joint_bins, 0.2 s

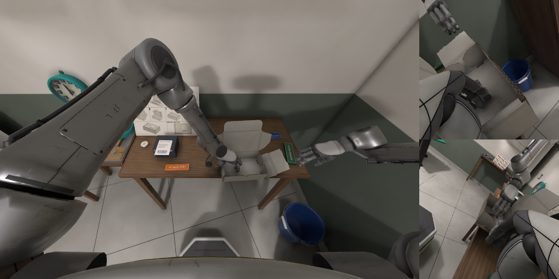R joints 67 82 -124 75 0 64 39, 489 -482 889, 0 21 -98, 1 98 21, 77, tips 11 3 134, 25 97 136, 6 97 135, -11 97 131. L joints 104 9 -132 99 145 10 -39, 502 -95 819, 1 3 -100, -2 100 3, 87, tips 10 2 134, 25 -105 136, 6 -98 135, -11 -104 132. Torso joints 783. Base. Head 0 49. Camera 132 -4 1479, 66 0 -75, 0 -100 0

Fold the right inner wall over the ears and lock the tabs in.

120 120 132 115 138 144 121 173 128 131 128 128 126 128 128 126 128 128 126 128 128 128 128 128 128 128 128 207 128 128 128 128 129 128 128 126 128 128 128 128 128 128 128 128 128 128
